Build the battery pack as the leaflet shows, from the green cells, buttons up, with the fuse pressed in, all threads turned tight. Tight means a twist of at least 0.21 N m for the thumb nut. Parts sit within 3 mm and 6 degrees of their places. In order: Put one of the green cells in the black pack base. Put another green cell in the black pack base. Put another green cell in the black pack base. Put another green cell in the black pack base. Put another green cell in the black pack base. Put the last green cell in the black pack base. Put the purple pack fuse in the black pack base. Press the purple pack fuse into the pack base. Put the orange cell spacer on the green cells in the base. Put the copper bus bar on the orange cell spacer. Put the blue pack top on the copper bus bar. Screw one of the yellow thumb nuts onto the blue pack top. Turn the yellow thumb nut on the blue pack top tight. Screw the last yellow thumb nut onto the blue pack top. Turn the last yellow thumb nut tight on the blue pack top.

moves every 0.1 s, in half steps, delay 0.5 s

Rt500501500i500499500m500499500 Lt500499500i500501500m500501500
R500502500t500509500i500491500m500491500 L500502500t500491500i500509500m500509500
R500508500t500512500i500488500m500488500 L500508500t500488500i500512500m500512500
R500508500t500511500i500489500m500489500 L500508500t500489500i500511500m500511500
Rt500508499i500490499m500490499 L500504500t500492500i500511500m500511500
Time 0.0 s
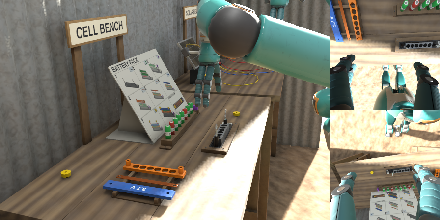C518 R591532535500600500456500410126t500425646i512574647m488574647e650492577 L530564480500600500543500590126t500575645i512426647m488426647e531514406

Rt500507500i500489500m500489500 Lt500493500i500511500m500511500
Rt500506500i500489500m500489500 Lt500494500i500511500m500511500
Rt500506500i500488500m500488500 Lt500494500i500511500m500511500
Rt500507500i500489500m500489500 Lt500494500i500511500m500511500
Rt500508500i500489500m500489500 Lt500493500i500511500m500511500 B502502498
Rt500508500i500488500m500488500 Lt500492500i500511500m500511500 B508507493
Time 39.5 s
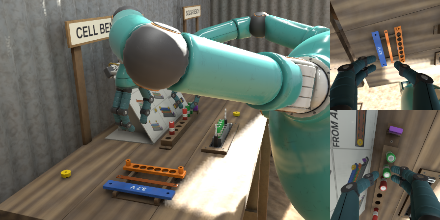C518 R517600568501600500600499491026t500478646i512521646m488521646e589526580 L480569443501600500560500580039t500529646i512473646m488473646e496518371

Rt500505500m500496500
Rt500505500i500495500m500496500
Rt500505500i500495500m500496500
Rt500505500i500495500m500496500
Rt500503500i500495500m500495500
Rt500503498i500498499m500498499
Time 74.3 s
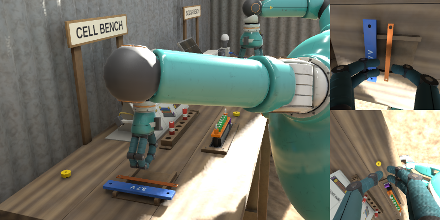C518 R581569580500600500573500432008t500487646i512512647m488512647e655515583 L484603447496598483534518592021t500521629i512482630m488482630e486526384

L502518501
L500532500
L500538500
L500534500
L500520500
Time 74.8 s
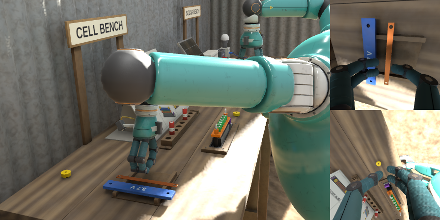C518 R581569580500600500573500432008t500487646i512512647m488512647e655515583 L484605447494598480534521592023t500521630i512481631m488481631e485528387

hold
hold
hold
Lt500494500i500505500m500505500
hold
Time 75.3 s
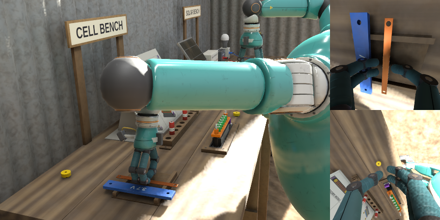C518 R581569580500600500573500432008t500487646i512512647m488512647e655515583 L484613447494598480534521592023t500521630i512480631m488481631e484532388

Li500505500m500505500
Lt500497500i500505500m500505500
Lt500497500i500505500m500505500
Li500505500m500505500
Lt500496500i500505500m500501500
Lt500500499i500501499m500501499
Lt500498497i500503498m500503498
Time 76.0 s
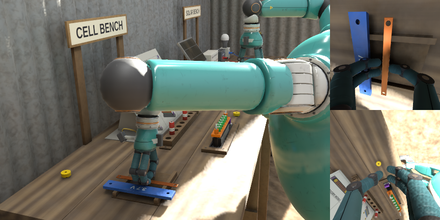C518 R581569580500600500573500432008t500487646i512512647m488512647e655515583 L484613447494598480534521592014t500516630i512485631m488485631e483532388

Lt500497497i500503497
L500490500503500499500t500496498i500504498m500504498
L500468500509500496500
L500444500515502495500
L500430500520502493500
L508430510521508492500
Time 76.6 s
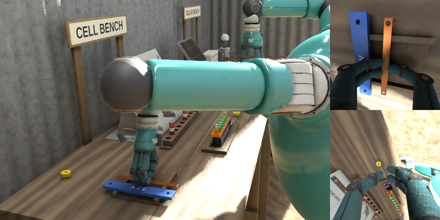C518 R581569580500600500573500432008t500487646i512512647m488512647e655515583 L484613447494598480534521592008t500514629i512489631m488489631e483532388

L520438528517518491500e513474489
L531458546510528495500
L538480558505534499500
L540496561501536498500
L540500561500536500500
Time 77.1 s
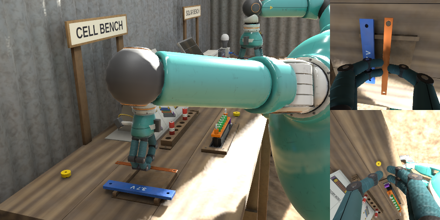C518 R581569580500600500573500432008t500487646i512512647m488512647e655515583 L484600448498600493535508593007t500513629i512489631m488489631e488527381

L542500562500536500500
L542500562501536498500e479502574
L542500562501536498500
L542500562500536500500
L540502561502536501500
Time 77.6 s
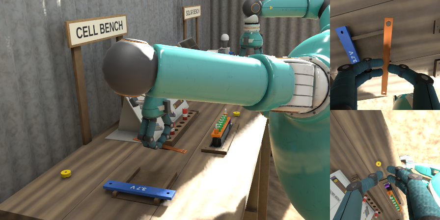C518 R581569580500600500573500432008t500487646i512512647m488512647e655515583 L493593461501600499561500579007t500513629i512489631m488489631e486524387

L540500561502534501500
L542500562500534500500
L542500562500536500500
L542502562500536500500e506502576
L540500561500536500500e511500574
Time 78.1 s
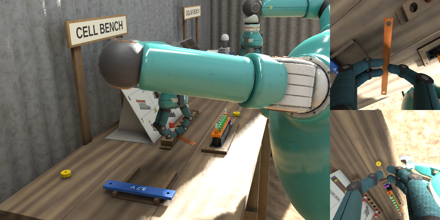C518 R581569580500600500573500432008t500487646i512512647m488512647e655515583 L505593478501600499584500554007t500513629i512489631m488489631e480526407

L541500560500536500500e514504574
L543500561503536499500e518504571
L543502561501536498500
L540498561502536501500
L540500561502536501500
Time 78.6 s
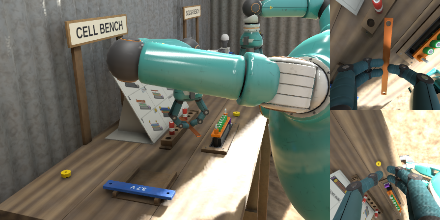C518 R581569580500600500573500432008t500487646i512512647m488512647e655515583 L516594495500600499597500523007t500513629i512489631m488489631e480528429

L540502561500536500500
L539502556500532500500
L532500545500526500500
L519500530501518498500
L509500512
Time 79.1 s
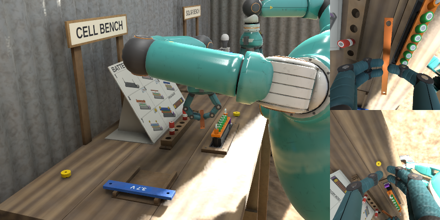C518 R581569580500600500573500432008t500487646i512512647m488512647e655515583 L527594512500600499599500489007t500513629i512489631m488489631e485529449

hold
L500500500502500501500
Lt500497499i500504497
hold
L509500496501500503500
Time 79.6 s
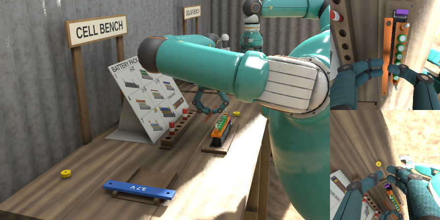C518 R581569580500600500573500432008t500487646i512512647m488512647e655515583 L535594524501600499594499465007t500513629i512489631m488489631e493531463

L525500489502500508500
L534500486503500511500
L536500487504500512500
L528506489504500509500
L515518495
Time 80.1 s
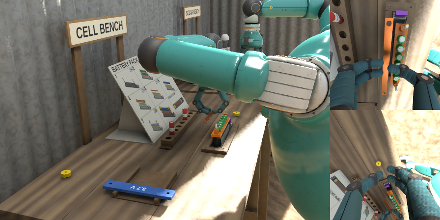C518 R581569580500600500573500432008t500487646i512512647m488512647e655515583 L535594524500600500594500465007t500514630i512490630m488489631e493531463

L503524499
L497526501
L500520500t500497498i500503499
hold
L500502500
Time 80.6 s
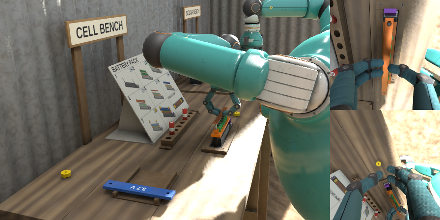C518 R581569580500600500573500432008t500487646i512512647m488512647e655515583 L543595521491600503593509465007t500514630i512490630m488490631e496529467

hold
hold
Lt500500501i500497503m500501501
Lt500511510i500484513m500488511
Lt500535519i500460520m500464519
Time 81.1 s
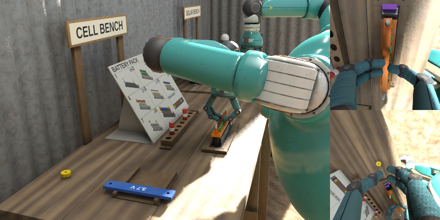C518 R581569580500600500573500432008t500487646i512512647m488512647e655515583 L543599521491600503593509465006t500513630i512492629m488489631e496532467

Lt500555515i500446518m500449516
Lt500547506i500447515m500450505
Lt500530497i500457500
Lt500513497m500484496
Lm500494498
hold
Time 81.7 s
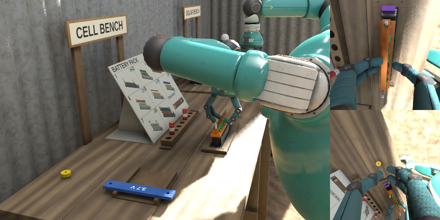C518 R581569580500600500573500432008t500487646i512512647m488512647e655515583 L544598521491600504593509465040t500534645i512485638m488468647e496531467

R500500500 Lt500502500
L500488500t500491500i500508500m500508500
L500464500t500488500i500512500m500512500
L492450490500494500500i500511499m500511499
L480450472498484499500t500492499i500510499m500510499
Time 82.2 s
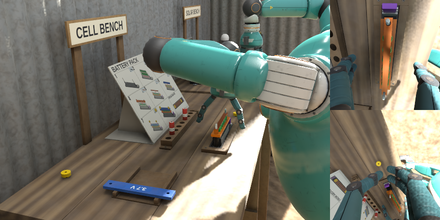C518 R581569580500600500573500432008t500487646i512512647m488512647e655515583 L543600521491600503593509465126t500575646i512427647m488426647e496532467

L465462453498476499500t500493500i500511500m500511500e473470451
L453484439499468497500t500494500i500512500m500512500e463480433
L448498431499464497500t500494500i500512500m500512500
L448504431499462497500t500493500i500512500m500512500
L448502431499462497500t500492499i500512500m500512500
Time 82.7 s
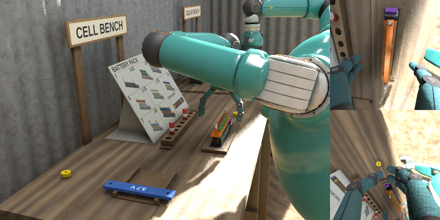C518 R581569580500600500573500432008t500487646i512512647m488512647e655515583 L542592519491600502594509468108t500564646i512439647m488438647e496528466

L448504431499462497500t500492499i500512500m500512500
L448502431498464499500t500491500i500511500m500512500
L446502430498464499500t500491500i500505500m500505500
L446502430501464498500t500491500i500504500m500505500e489494405
L448502431501462498500t500489500e495492404
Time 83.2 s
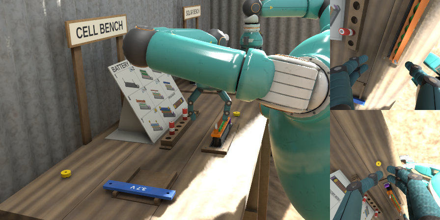C518 R581569580500600500573500432008t500487646i512512647m488512647e655515583 L529589502493600500600507499081t500554646i512456647m488456647e486524448

L449502430499462497500t500499500i500503500e501496405
L447504429499464497500t500496499i500506499m500505499e508498405
L446502430501464498500t500499500i500501500m500501500
L446502430501464498500t500495500i500502500m500502500
L449504430501464498500t500497500i500498500m500498500
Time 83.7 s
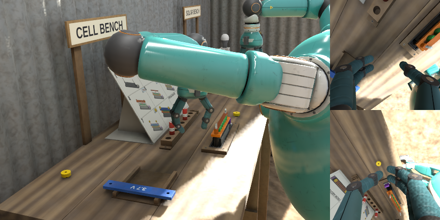C518 R581569580500600500573500432008t500487646i512512647m488512647e655515583 L515589483495600498594505534056t500540645i512467647m488467647e480524423

L448502431501462498500i500501500m500501500
L446502430501462498500t500498500i500498500m500498500
L447502429500464500500m500499500
L449502430500464500500
L448502431501464498500
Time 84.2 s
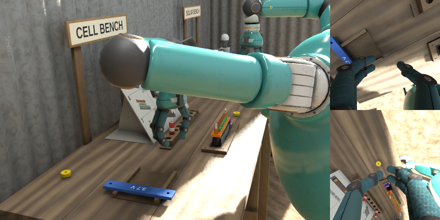C518 R581569580500600500573500432008t500487646i512512647m488512647e655515583 L501590464499600498577502564047t500535645i512471646m488471647e483523396

L453514439501468498500
L464536451500474500500
L478550471500484500500
L490550489
L497536498
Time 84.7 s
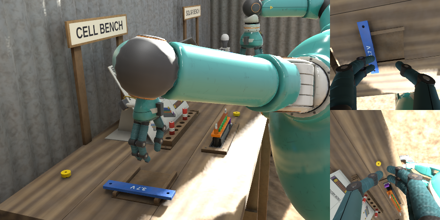C518 R581569580500600500573500432008t500487646i512512647m488512647e655515583 L486591445501600499549501587046t500532645i512469646m488469646e493522374

L500516500
hold
hold
hold
L500516500
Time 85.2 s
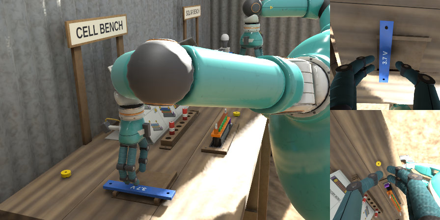C518 R581569580500600500573500432008t500487646i512512647m488512647e655515583 L480601436502600500535500594046t500532645i512469646m488469646e498523367

L502534501
L502540501
L500534500
L498520499501498503500
hold
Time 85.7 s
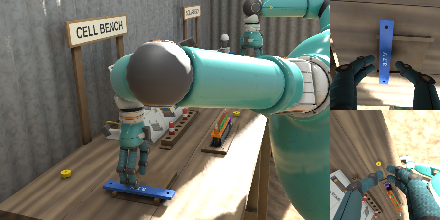C518 R581569580500600500573500432008t500487646i512512647m488512647e655515583 L480602436501600500535500594046t500532645i512469646m488469646e498523367

L502500501500500500500
hold
Lt500496500i500504500m500504500
Li500505500m500505500
Lt500495500
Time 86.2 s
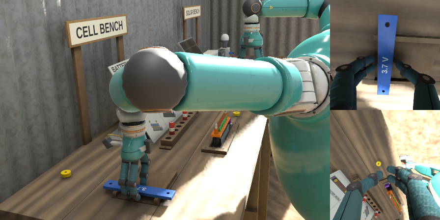C518 R581569580500600500573500432008t500487646i512512647m488512647e655515583 L480610436501600500534500594046t500532645i512469646m488469646e496526368

Lt500495500i500505500m500505500
Lt500496500i500504500m500505500
Lt500496500i500504500m500505500
Lt500496500i500504500m500505500
Lt500501500i500504500m500500501
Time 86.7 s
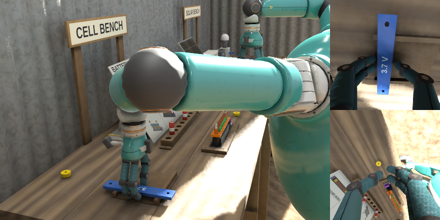C518 R581569580500600500573500432008t500487646i512512647m488512647e655515583 L480610436501600500534500594039t500529645i512473646m488473646e496526369

Lt500499500i500501500m500501500
Lt500493498i500504499m500505498
Lt500486495i500508497m500510496
Lt500483494i500511496m500513496
L500496500i500511496
L501478498i500512497
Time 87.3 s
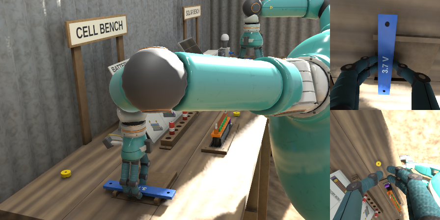C518 R581569580500600500573500432008t500487646i512512647m488512647e655515583 L480610436501600500534500594030t500524646i512478647m488478647e496526369

L500454500
L502436501
L505428508500498500500
L515436525500488500500
L527450544500478500500e483492525
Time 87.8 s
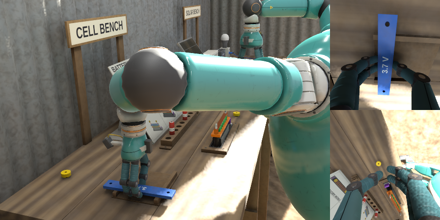C518 R581569580500600500573500432008t500487646i512512647m488512647e655515583 L480610436501600500534500594027t500523645i512479646m488479646e496526368

L537472559500470500500e470496543
L542490570500466500500e461500558
L545498573501464498500
L546500572501464498500
L546500572500462500500
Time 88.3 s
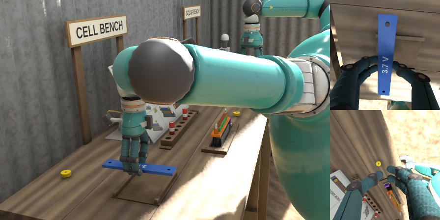C518 R581569580500600500573500432008t500487646i512512647m488512647e655515583 L481594438500600500531500595027t500523645i512479647m488479646e498522367

L546500572500462500500
L546502572501464498500
L546500572501464498500e478500587
L546500572500462500500e483496590
L546500572500462500500e489496589
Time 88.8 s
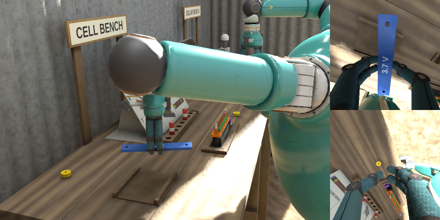C518 R581569580500600500573500432008t500487646i512512647m488512647e655515583 L493590456501600500500500600027t500523645i512479647m488479646e488522383

L546502572501464498500e495500590
L544500571503464499500e502498590
L545500569502462501500
L546500572500462500500
L546502572500464500500
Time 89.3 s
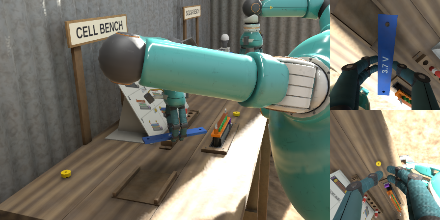C518 R581569580500600500573500432008t500487646i512512647m488512647e655515583 L505590476500600500466500594027t500523645i512479647m488479646e481523407

L547500570501464498500
L545500569501464498500
L544500571500464500500
L544500571500464500500
L543500568502464501500
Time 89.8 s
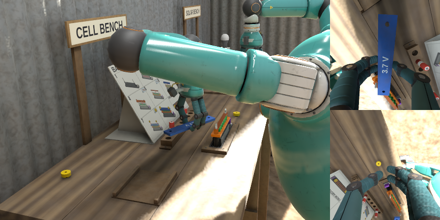C518 R581569580500600500573500432008t500487646i512512647m488512647e655515583 L517591496500600500436500577027t500523645i512479647m488479646e481523431

L536500557502470501500e534494556
L526500542503478499500i500512496e527492540
L514500523e515496521
L504500505500498500500e505502508
L500498500500500500500
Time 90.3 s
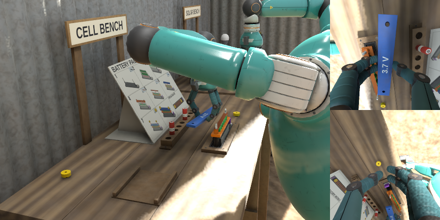C518 R581569580500600500573500432008t500487646i512512647m488512647e655515583 L530591515500600499414501550027t500523645i512479647m488479646e489523454

hold
L503500499
L516500493
L532500486
L537500485497498501500
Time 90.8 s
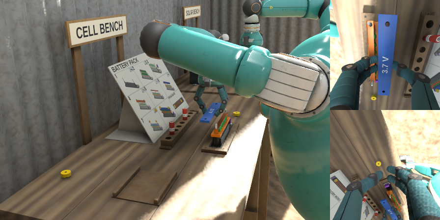C518 R581569580500600500573500432008t500487646i512512647m488512647e655515583 L536591524500600500406500535027t500523645i512479646m488479646e495522463

L533502487
L521512492
L507520497
L500524500
L500522500
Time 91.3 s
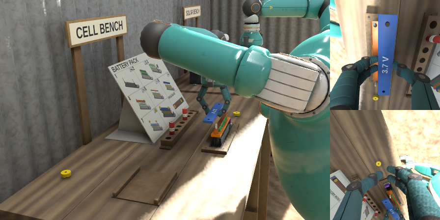C518 R581569580500600500573500432008t500487646i512512647m488512647e655515583 L539591523500600500406500535027t500523645i512479646m488479646e496522464

L500512500
hold
L500500500
hold
R500502500500498500500t500496500i500504500m500504500 Lt500488497i500510497m500509498
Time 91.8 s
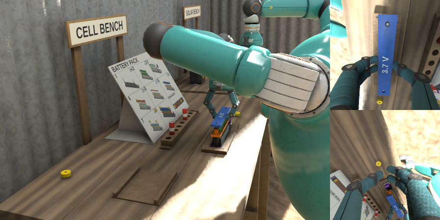C518 R581569580500600500573500432008t500487646i512512647m488512647e655515583 L544595521500600499406500534027t500523645i512479646m488479646e497523466

R496508500500480500500t500488500i500512500m500512500 Lt500496499i500503499m500503499
R491514499500460500500t500484500i500515500m500516500 L500496500t500501500i500499500m500499500
R488520500500438500500e485496502 L498478499t500502500i500498500m500498500
R486526501500422500500m500507500 L494458494t500503500i500497500m500497500
R483526501500416500500 L479452473t500504500i500496500m500496500
R484528500500416500500 L460456450t500504500i500495500m500495500
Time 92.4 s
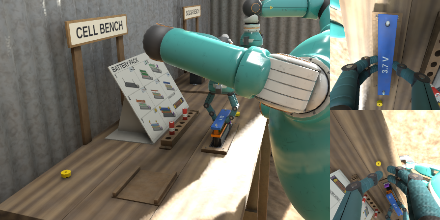C518 R581569580500600500575500434011t500485646i512514647m488514647e655515583 L544596521500600499406500534027t500523645i512479647m488479647e497524466

R482528499500414500500 L445468432
R482528499500414500500 L439478424
R482528499500414500500e483502506 L438482421
R484528500500414500500e484498504 L437480422
R483528501500414500500 L437480422500500500500
